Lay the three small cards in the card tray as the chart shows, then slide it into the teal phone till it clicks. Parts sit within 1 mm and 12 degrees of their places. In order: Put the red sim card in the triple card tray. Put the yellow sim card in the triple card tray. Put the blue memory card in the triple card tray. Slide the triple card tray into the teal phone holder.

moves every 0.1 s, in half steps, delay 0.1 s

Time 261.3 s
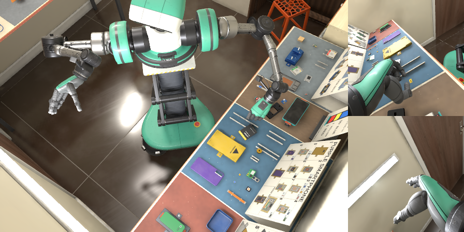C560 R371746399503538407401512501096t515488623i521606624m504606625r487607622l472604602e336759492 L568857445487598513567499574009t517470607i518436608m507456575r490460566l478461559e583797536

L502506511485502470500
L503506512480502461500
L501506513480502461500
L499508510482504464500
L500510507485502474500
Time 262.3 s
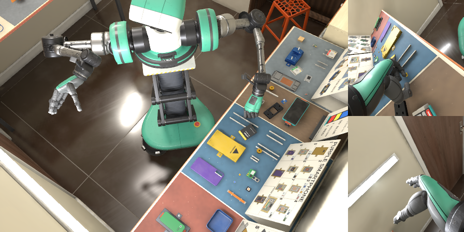C560 R371746400503538408401512501096t515488623i521606624m504606625r487607622l472604602e336759492 L570862448527596491566488574009t517470607i518436608m507456575r490460566l478461559e575800551

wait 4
Li500499500
hold
L501500502
L503500505
L503500510
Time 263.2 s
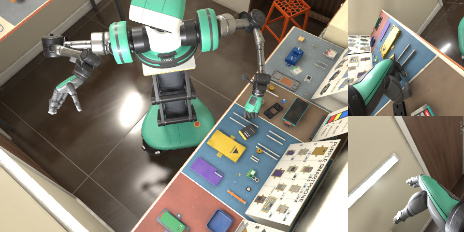C560 R371746400503538407401512501096t515488623i521606624m504606625r487607622l472604602e336759492 L570863448527596491566488574009t517470607i518436608m507456575r490460566l478461559e575800551

L504500514
L505500516
L506500515e485510513
L503502510e487512510
Le493508504
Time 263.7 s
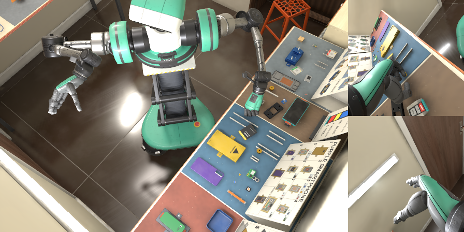C560 R371746400503538407401512501096t515488623i521606624m504606625r487607622l472604602e336759492 L571863452527596491566488574009t517470607i518436608m507456575r490460566l478461559e572801554

L501498502
L500492500e494510501
L500488500e495510499
L499486498502500503500e500506496
L501486497505500509500
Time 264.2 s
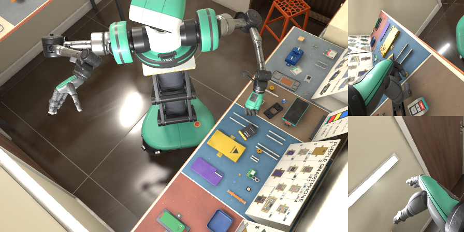C560 R371746400503538408401512501096t515488623i521606624m504606625r487607622l472604602e336759492 L572861452526596492566488574009t517470607i518436608m507456575r490460566l478461559e571803555

L501488495510498517500
L500490493514498524500
L497492488516498532500
L498492485518498536500
L498492485518498536500
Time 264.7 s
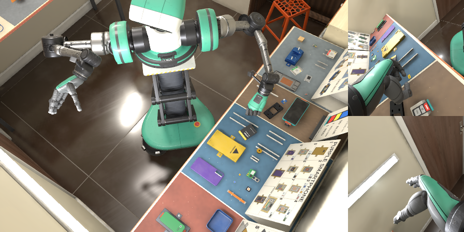C560 R371746400503538407401512501096t515488623i521606624m504606625r487607622l472604602e336759492 L570859451506600503567494574009t517470607i518436608m507456575r490460566l478461559e575803549

L497494488515498530500
L498498492513498523500
L499498494509498516500
L498498497506500510500
L499500498504500507500
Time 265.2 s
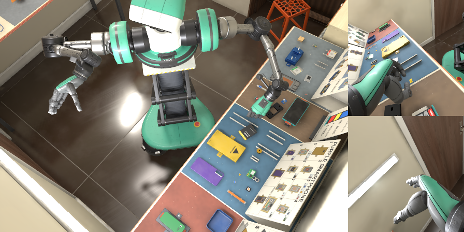C560 R371746400503538407401512501096t515488623i521606624m504606625r487607622l472604602e336759492 L569858449485598515567499574009t517470607i518436608m507456575r490460566l478461559e580801539

hold
hold
hold
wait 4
L494506501
L490514503e499500503
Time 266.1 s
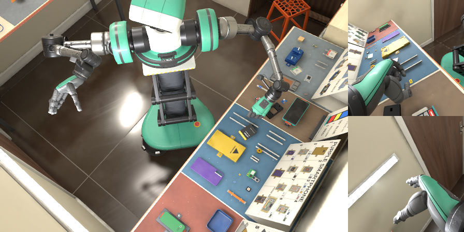C560 R371746400503538407401512501096t515488623i521606624m504606625r487607622l472604602e336759492 L569858448482597516567500574009t517470607i518436608m507456575r490460566l478461559e581800537

L489520504e499500503
L490522503e499500503
L494520501
L498516501
L500510500
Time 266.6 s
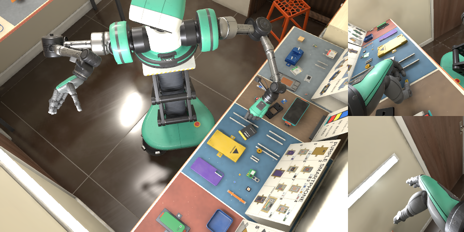C560 R371746400503538407401512501096t515488623i521606624m504606625r487607622l472604602e336759492 L567863449482597517567500574009t517470607i518436608m507456575r490460566l478461559e581801538

L500508500
L500504500
hold
hold
Li500501500
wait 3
Lt500495500i500505500
hold
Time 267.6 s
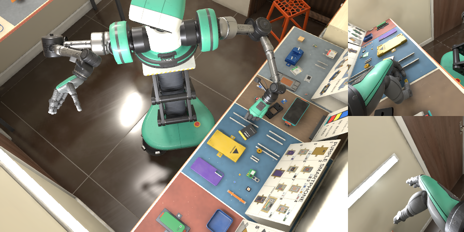C560 R371746400503538407401512501096t515488623i521606624m504606625r487607622l472604602e336759492 L567864449482597516567500574009t517470606i518436608m507456575r490460566l478461559e581801537

Li501505500
Li501505500
Li501505500
Lt500503500i500501500
Lt500500499i500502498m500500498r500500499l501500499
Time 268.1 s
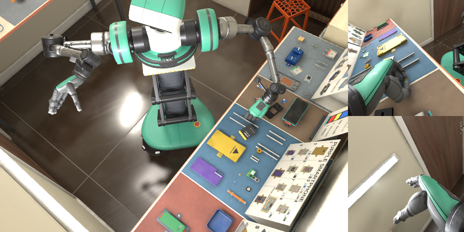C560 R371746400503538407401512501096t515488623i521606624m504606625r487607622l472604602e336759492 L566864449482597516567500574001t518466606i519442608m507456575r490460566l478461559e581801537

Lt500498498i500502498m500500497r500500497l501500497
Lt500496499i500504499
Lt500497499m500500497r500500497
Lm500500497r500500497l501500498
Li501504498m500500497l501499498
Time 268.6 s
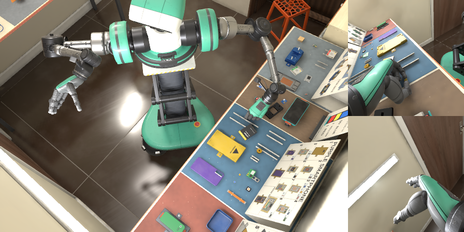C560 R371746400503538407401512501096t515488623i521606624m504606625r487607622l472604602e336759492 L566864449482597516567500574002t518466606i518443608m507456572r490460563l479461556e581801537

Lm500500497r500500497l500499498
hold
Lm500500497r500499497l500499498
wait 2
Lm500499498r499499499
L501502502
L501500502
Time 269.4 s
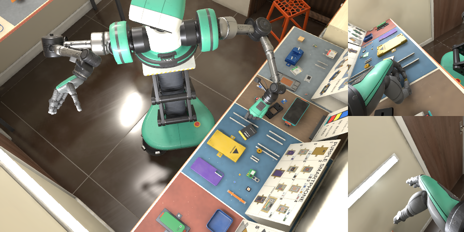C560 R371746400503538407401512501096t515488623i521606624m504606625r487607622l472604602e336759492 L566864449482597516567500574002t518466606i519443608m507455565r490459558l479459553e581801537

L501498502
L500496500t500498499
L500490500t499499500i500503499m500501501r500499500
L500484500m500501502r500500501l500500501
L498484501t500499499m500501503r500500502l500501502
hold
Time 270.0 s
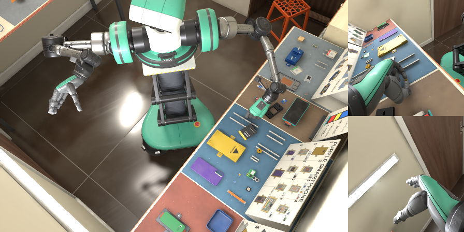C560 R371746400503538407401512501096t515488623i521606624m504606625r487607622l472604602e336759492 L567862449482597516567500574002t517466607i518443608m507456565r490458558l479459553e581801538

hold
hold
hold
hold
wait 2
L504488502
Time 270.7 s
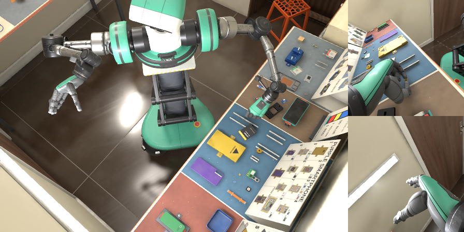C560 R371746400503538407401512501096t515488623i521606624m504606625r487607622l472604602e336759492 L566861449482597516567500574002t518466607i518443608m507456567r490459560l478460554e581801538

L506476506
L509464511
L514456517
L530454531
L545464546500498500500
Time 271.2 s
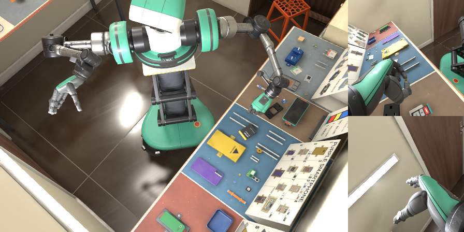C560 R371746400503538407401512501096t515488623i521606624m504606625r487607622l472604602e336759492 L569854451482597516567500574002t518466607i518443608m507456567r490459560l478460554e580801541

L551486552t499498498
L549510553501498502500i501503498e486502527
L536524539t500496498i501505498m500500499r500500499l501500499
L523528524i501505498
L513524511t500498499i500504498
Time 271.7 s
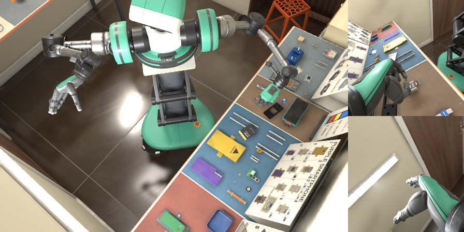C560 R371746400503538407401512501096t515488623i521606624m504606625r487607622l472604602e336760492 L580853464481597515566501576001t517466606i519443608m507456567r490459560l479460554e575802548

L507518508m500500501
L502508503r500500501l500500501
hold
L500500500
hold
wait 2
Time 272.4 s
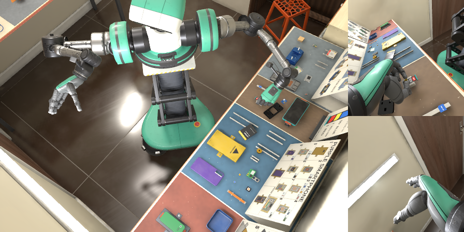C560 R371746400503538407401512501096t515488623i521606624m504606625r487607622l472604602e336759492 L582856465481597516566500575002t517466606i518443608m507456567r490459560l478460555e575803549

hold
L493502508
L486504515
L486506512
L496506505
L500506500
hold
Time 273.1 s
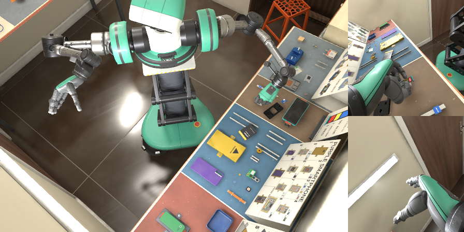C560 R371746400503538407401512501096t515488623i521606624m504606625r487607622l472604602e336759492 L580857467481597516566500575002t517466606i518443608m507456567r490459560l478460555e573804551

hold
hold
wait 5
L498498501500498500500
L498498501500496500500
hold
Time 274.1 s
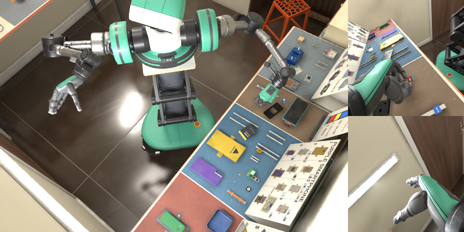C560 R371746400503538407401512501096t515488623i521606624m504606625r487607622l472604602e336759492 L580858467481597516565500576002t517466606i518443608m507456567r490459560l478460555e573804551

L500502500
hold
hold
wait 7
Lt500499499i501502499
Lt499500500i500501500
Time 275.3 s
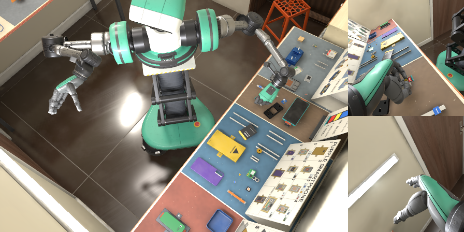C560 R371746400503538407401512501096t515488623i521606624m504606625r487607622l472604602e336759492 L580858467481597515564500577002t517466606i518443608m507456567r490459560l478460555e573804551

Lt500501500i500499500
Lt500502500i499498500
Lt500503500i499497500
Lt500501500i499496500m500500502r500500502l500500502
Lt500499500i500497499m500499503
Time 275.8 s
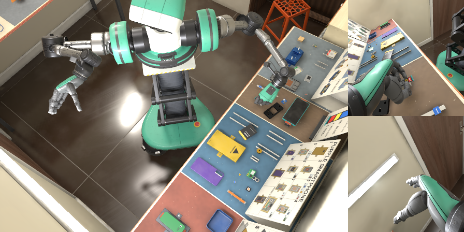C560 R371746400503538407401512501096t515488623i521606624m504606625r487607622l472604602e336759492 L580858467481597515564500577004t517468606i518442609m507456568r490459560l478460555e573804551

Li500499499m499500505
L500500500m499500502r500500502l500500502
L500502500m500500502r500500502
Lm500500502r500500502
L499502498r500500502l501500501
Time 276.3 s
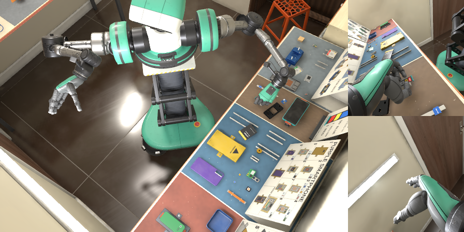C560 R371746400503538407401512501096t515488623i521606624m504606625r487607622l472604602e336759492 L580858467481597515564500577005t517467606i518439608m506456572r490459563l478460557e573804551

L498500497m500500502
Lr500501501
L500498500r500501501l500501501
L500494500
L500490500
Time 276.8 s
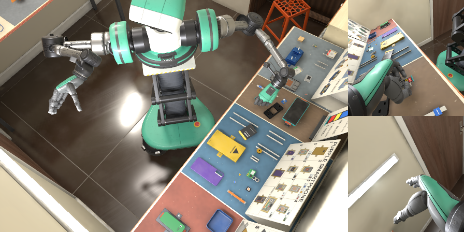C560 R371746400503538407401512501096t515488623i521606624m504606625r487607622l472604602e336759492 L580858467481597516564500577004t517467606i518439608m506456574r490459565l479460558e573804551

L502490499
L506492499500498500500
L511494496
L512498493
L512500493
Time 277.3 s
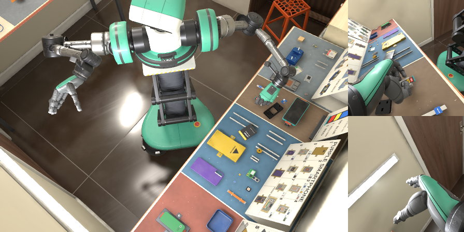C560 R371746400503538407401512501096t515488623i521606624m504606625r487607622l472604602e336759492 L580856467481597515564500577004t517467606i518439608m506456574r490460566l478461559e573804551

L509500495500498500500
L505498497
hold
hold
hold
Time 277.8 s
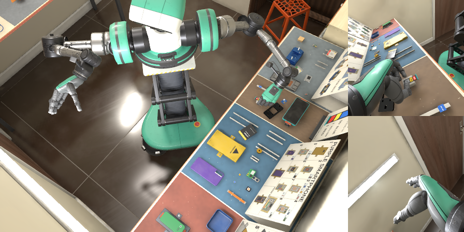C560 R371746400503538407401512501096t515488623i521606624m504606625r487607622l472604602e336759492 L583856465481597515563500578004t517467606i518439608m506456574r490460566l478461559e574804549

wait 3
L498486501
L498470501
L500452500
L500440500e505486501
L500446500
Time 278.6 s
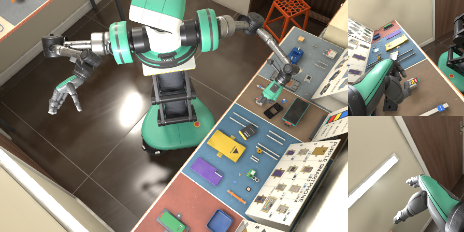C560 R371746400503538407401512501096t515488623i521606624m504606625r487607622l472604602e336759492 L583849465481597515563500578004t517467606i518439608m506456574r490460566l478461559e574803550

L500460500
L501480502
hold
hold
hold
B499497504
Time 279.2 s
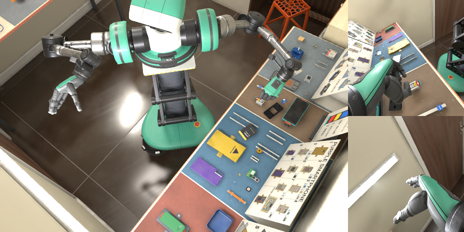C560 R371746400503538408401512501096t515488623i521606624m504606625r487607622l472604602e336759492 L583842465481597515563500578004t517467606i518439608m506456574r490460566l478461559e575802550

B496489516
B491478533
B488469546
B487463554
B487463555
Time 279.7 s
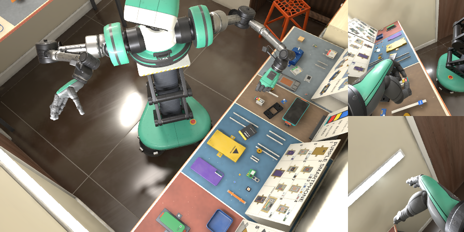C560 R374746394513538408401512491096t515488623i521606624m504606625r487607622l472604602e330759483 L577842481479597513555501584004t517467606i518439608m506456574r490460566l478461559e563801561

B488467550
B490475538
B494486522
L504502500
hold
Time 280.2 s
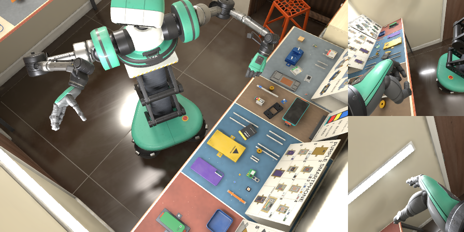C560 R377746386525538411403512478096t515488623i521606624m504606625r487607622l472604602e322759467 L567841500478597510543500590004t517467606i518439608m506456574r490460566l478461559e540802580

hold
hold
hold
hold
hold
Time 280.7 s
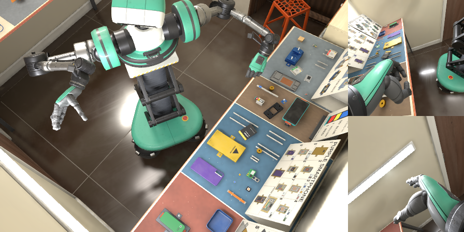C560 R378746386525538411403512478096t515488623i521606624m504606625r487607622l472604602e322759467 L568842500478597510543500590004t517467606i518439608m506456574r490460566l478461559e540802580

hold
hold
hold
L507500496500494500500t500504500i499497500
L517502493500486500500i499496500
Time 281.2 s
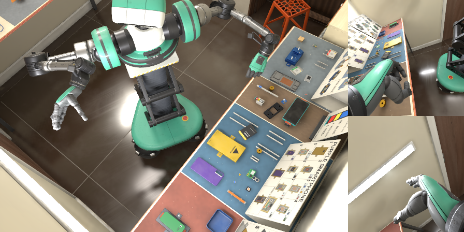C560 R378746386525538411403512478096t515488623i521606624m504606625r487607622l472604602e322759467 L568842500478597510542500591005t517467606i518439608m506456574r490460566l478461559e540802580

L521504492500474500500
L523506491500462500500i500498500
L525508490500452500500
L526510489500448500500
L526512489499446498500e475508517
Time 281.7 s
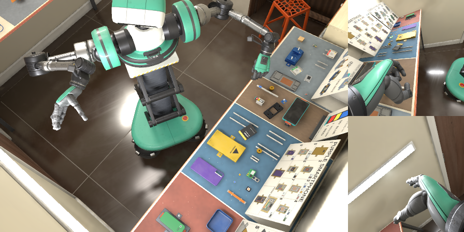C560 R378746386525538411403512478096t515488623i521606624m504606625r487607622l472604602e322759467 L574844497475597503512500599010t517471606i518435608m506456574r490460566l478461559e538804581

L526514489499446498500
L526516489502446499500
L525516490500444500500
L523516491499444498500
L522520490499446498500
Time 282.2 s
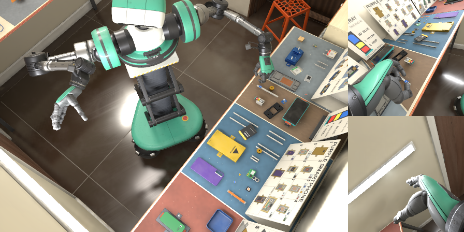C560 R378746386525538411403512478096t515488623i521606624m504606625r487607622l472604602e322759467 L581848494477597491463500593010t517471606i518435608m506456574r490460566l478461559e532806585

L520522491502446499500
L518522492502448499500
L512520493500456500500
L509516495499466498500e491508501
L505518497500480500500
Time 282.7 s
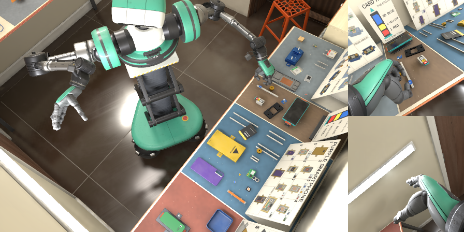C560 R378746386525538411403512478096t515488623i521606624m504606625r487607622l472604602e322759467 L586853491483597482428500570010t517471606i518435608m506456574r490460566l478461559e528809586

L505518497500492500500
L505512497
hold
hold
hold
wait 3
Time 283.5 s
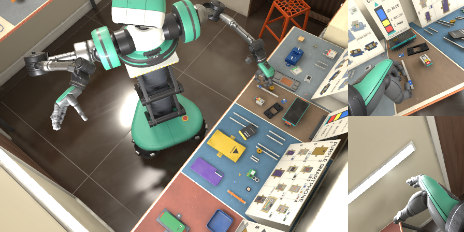C560 R378746386525538411403512478096t515488623i521606624m504606625r487607622l472604602e322759467 L587856490485597481422500563010t517471606i518435608m506456574r490460566l478461559e527810586

L497506499
L495514499
L495522496500498500500
L495524496
L496520498
L497514499
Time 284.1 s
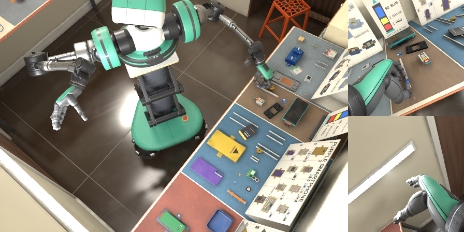C560 R378746386525538411403512478096t515488623i521606624m504606625r487607622l472604602e322759467 L586859490485597481422500562010t517471606i518435608m506456574r490460566l478461559e527811585

L500510500
L500508500
hold
hold
hold
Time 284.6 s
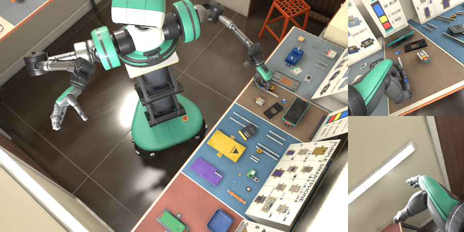C560 R378746386525538411403512478096t515488623i521606624m504606625r487607622l472604602e322759467 L586862490485597481422500562010t517471606i518435608m506456574r490460566l478461559e526811585

hold
Lt500501501
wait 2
Lt500495500i500505500
hold
Li500505500
Li501505500
Li501505500
Lt500498500i501505500
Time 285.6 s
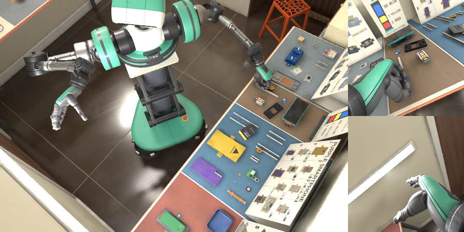C560 R378746386525538411403512478096t515488623i521606624m504606625r487607622l472604602e322759467 L586862490485597481422500562004t517467606i518440608m506456574r490460566l478461559e526811585

Lt500501500i500501499
Lt500498498i500503497m500500497r500500498l501499498
Lr500500497
Lt501496498i501504498m500500497l501500497
Lt500497499m500500497r500500497l500500498
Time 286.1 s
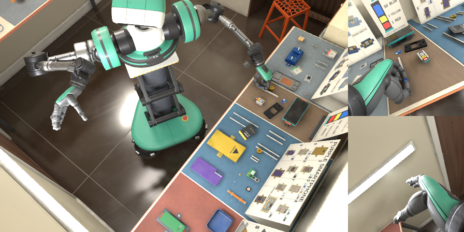C560 R378746386525538411403512478096t515488623i521606624m504606625r487607622l472604602e322759467 L586862490485597481422500562004t518467606i518441608m506456572r490460564l479460558e526812585

hold
Lm500500497r500500497l500500498
hold
Lm500500497r500500497l500499498
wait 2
Li500505498m500499498r500499499l500499498
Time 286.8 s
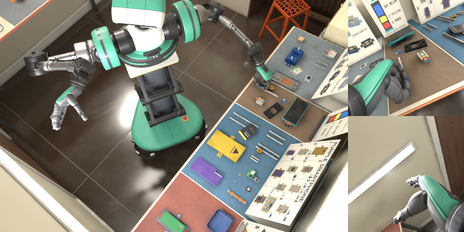C560 R378746386525538411403512478096t515488623i521606624m504606625r487607622l472604602e322759467 L586862490485597481422500562003t518467606i519441608m507456566r490460559l478459554e526812585

L500502500
hold
L501500502r499499499
L501496502
L500490500r500499499
L500484500t500499499i501503499m500501501r500499501l501501501
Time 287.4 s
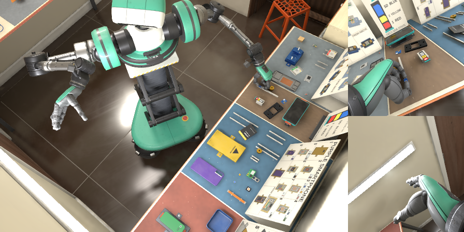C560 R378746386525538411403512478096t515488623i521606624m504606625r487607622l472604602e322759467 L586862490485597481422500562004t518467606i518441608m507455564r490459557l478459552e526811585

L500484500m500501502r500500502l501501502
Lm500501503
Ll500500502
hold
hold
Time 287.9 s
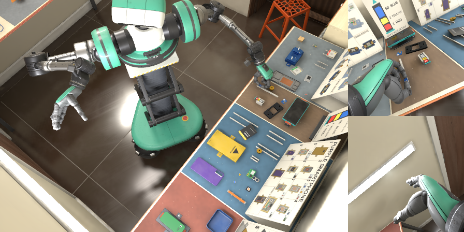C560 R378746386525538411403512478096t515488623i521606624m504606625r487607622l472604602e322759467 L586860490485597481422500562003t518467606i519441608m507456567r490458559l479460554e527811585

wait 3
L499490498
L499476494
L500464484
L500458472
L500460452
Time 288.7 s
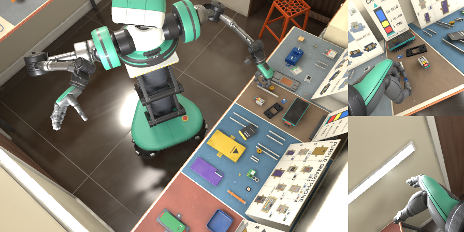C560 R378746386525538411403512478096t515488623i521606624m504606625r487607622l472604602e322759467 L586855488485597481422500562003t518467606i519441608m507456568r490458559l478459554e528810585

L499470434500502500500e553488464
L498492425e558486457
L498510429
L498522448500500500500
L498526469
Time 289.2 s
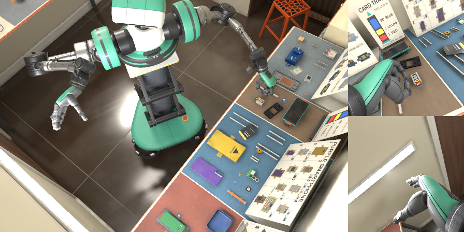C560 R378746386525538411403512478096t515488623i521606624m504606625r487607622l472604602e322759467 L585851471485597481422500563003t518467606i519441608m507456568r490458559l478459554e540808575

L499524482t500498499i500504498r500500501
L499518491i500503499
L498510497
hold
hold
